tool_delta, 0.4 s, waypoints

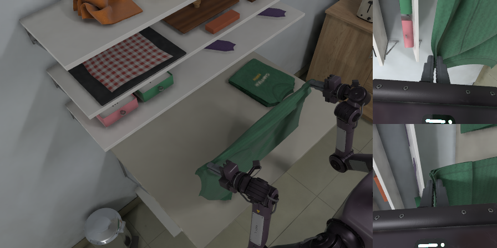R 489 1035 1008, -62 33 71, 22 94 -25, 5. L 28 1037 607, -69 33 64, 22 94 -25, 4. Base. Camera 1495, -5 79 62, 100 6 0

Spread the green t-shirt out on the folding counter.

R501526543491501500495 L505526544491500501496 B500500500
